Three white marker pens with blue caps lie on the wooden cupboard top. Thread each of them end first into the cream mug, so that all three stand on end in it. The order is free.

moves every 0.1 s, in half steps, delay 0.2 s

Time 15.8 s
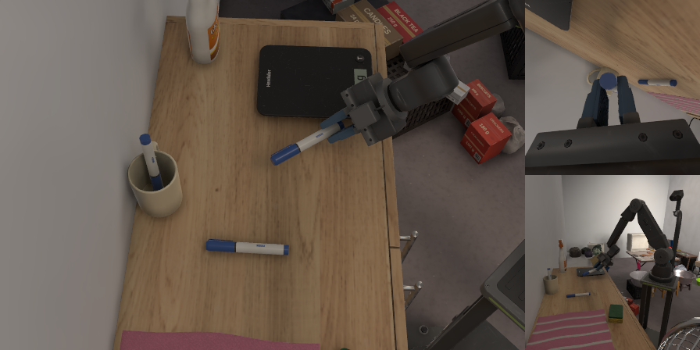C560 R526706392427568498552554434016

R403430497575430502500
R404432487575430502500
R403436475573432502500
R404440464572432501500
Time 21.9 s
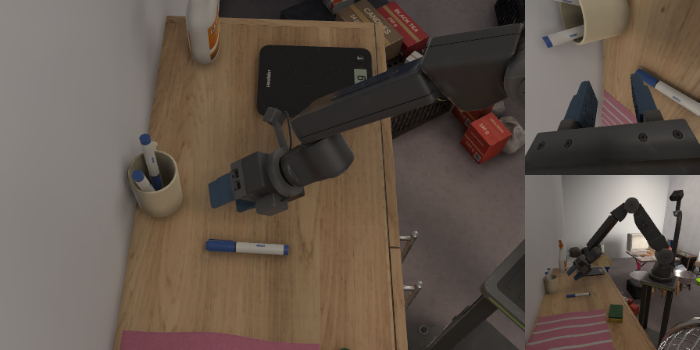C560 R488704357426567500566574515046

R538516483429564502500
R538518483429564502500
R538518483429566502500
R538520483429566502500
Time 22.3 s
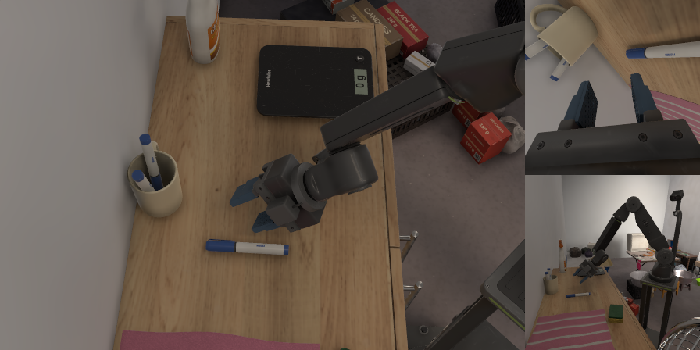C560 R496707353425566502556564447046

R538522483429564502500
R536528482434560502500
R530532486451546500500
R522532489469528500500
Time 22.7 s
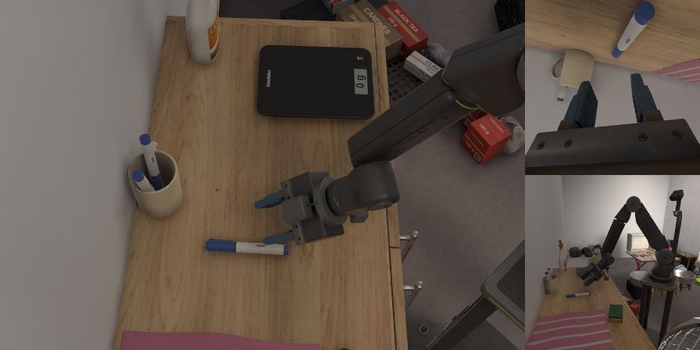C560 R502710350425566503524531408046

R511522492487514500500
hold
hold
hold
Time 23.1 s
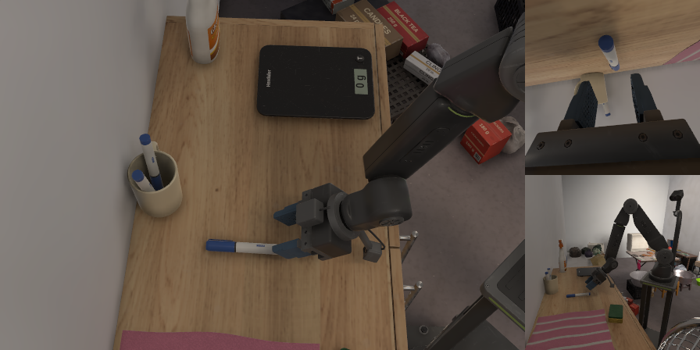C560 R508717348426567504495500400046

R495516502500498500491
R490532502
R488542501500500500500
R488540501
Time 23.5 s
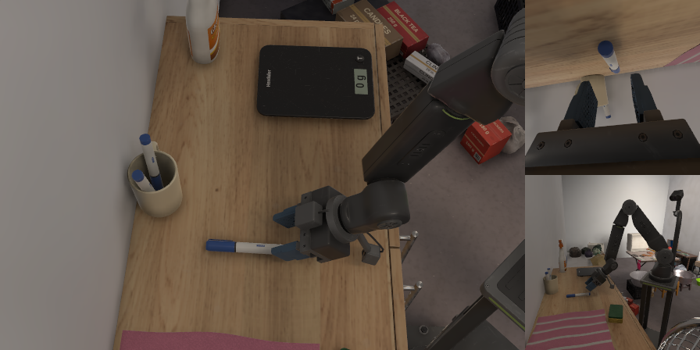C560 R507719347426567504495500400046

R491532500
R493522501
R496512500
hold
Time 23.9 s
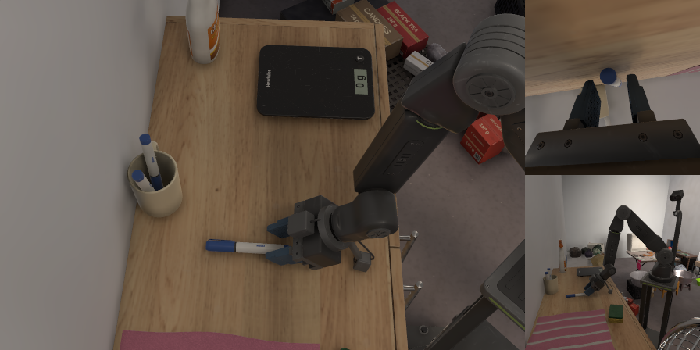C560 R505726348426567504495500400037

hold
R500500500500500500464
hold
hold
hold
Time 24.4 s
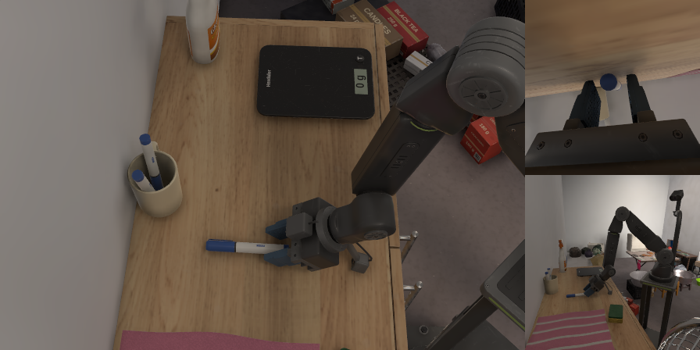C560 R505727348426567504495500400037

hold
hold
hold
hold
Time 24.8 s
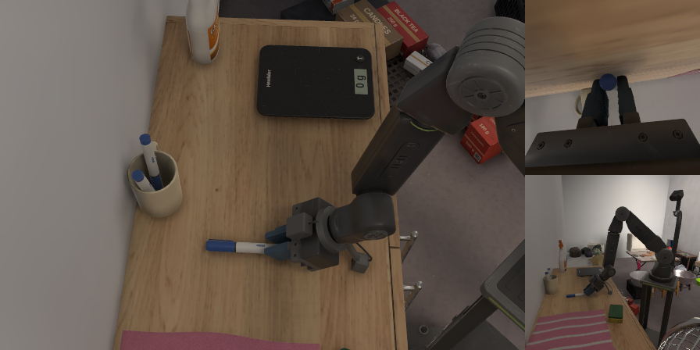C560 R505727348426567504495500400016

R502478501503498499500
R500458504507492499500
R494442517528472498500
R489438530550450499500
R484438537565436500500
R481442537567434501500
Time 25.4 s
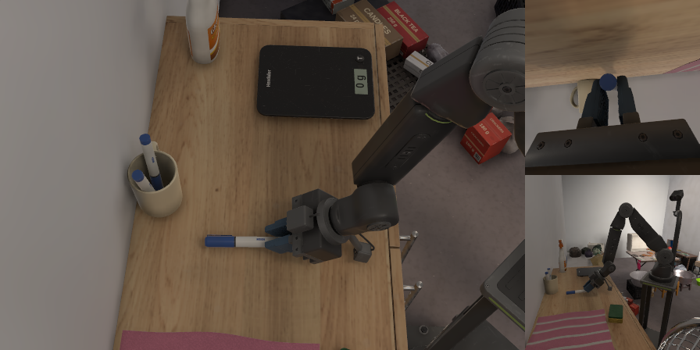C560 R505722348426567503499504400016

R475444536567434501500
R470444536569434502500
R465444534569434502500
R462442530569434502500
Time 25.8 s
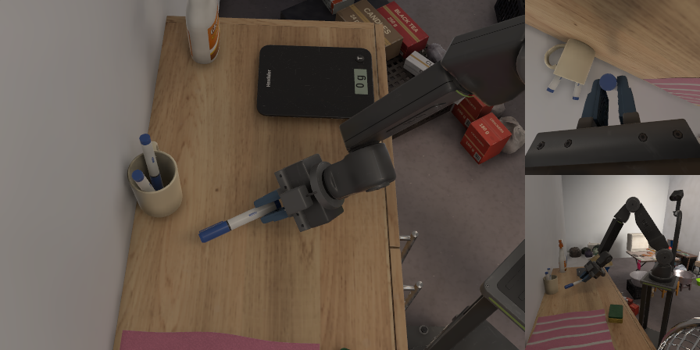C560 R501708357425566500545551427016

R460442526568434503500
R458444521568434503500
R457444518568436503500
R454446515569436506500
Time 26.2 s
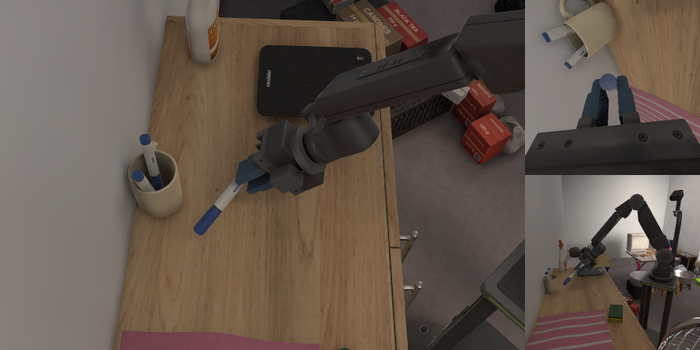C560 R493696363425566497566574488016

R456450511569434506500
R456456507569434506500
R459458506568436508500
R462464503563440508500
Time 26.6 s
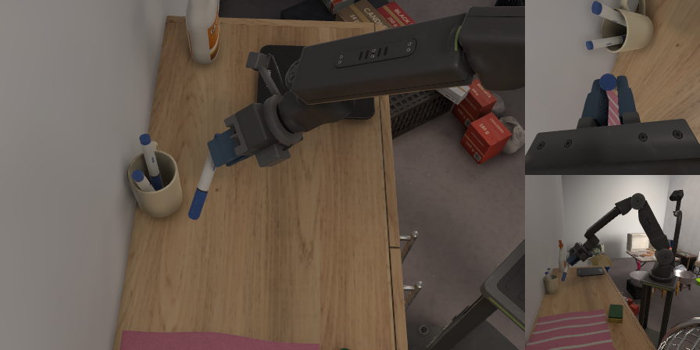C560 R484685366425566494553566553016

R470474501551452506500
R479486501534466504500
R490494502517484502500
hold
